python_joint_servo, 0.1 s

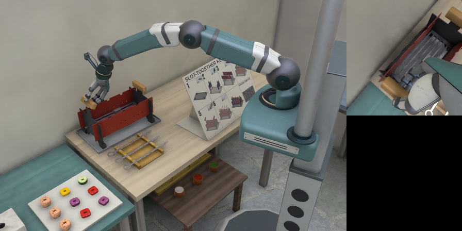R joints -13 64 51 47 123, 794 196 208, 42 62 -66, -7 -71 -71, 19, tips 15 29 124, 22 64 126, 4 63 125. Torso joints 718. Base. Camera -146 1130 1042, 40 -70 -59, -88 -48 -2
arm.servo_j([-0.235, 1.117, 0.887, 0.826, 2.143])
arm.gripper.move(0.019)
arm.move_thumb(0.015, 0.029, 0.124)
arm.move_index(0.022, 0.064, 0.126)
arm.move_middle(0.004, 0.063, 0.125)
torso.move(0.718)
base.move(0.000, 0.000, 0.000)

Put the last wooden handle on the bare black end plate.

arm.servo_j([-0.236, 1.145, 0.847, 0.856, 2.181])
arm.gripper.move(0.004)
arm.move_thumb(0.016, 0.033, 0.123)
arm.move_index(0.021, 0.059, 0.124)
arm.move_middle(0.004, 0.061, 0.124)
